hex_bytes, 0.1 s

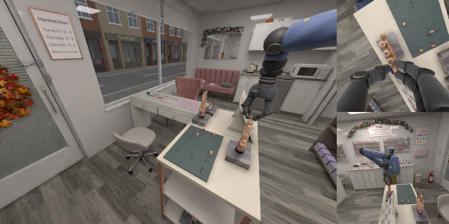R 450 304 519, 0 100 0, -41 0 91, 9, tips 0 -16 177, 15 15 178, -15 15 178. Camera 1413, 0 47 88, 100 0 0

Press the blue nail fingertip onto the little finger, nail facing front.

80580180E800800800FFF800800800800800800800800800
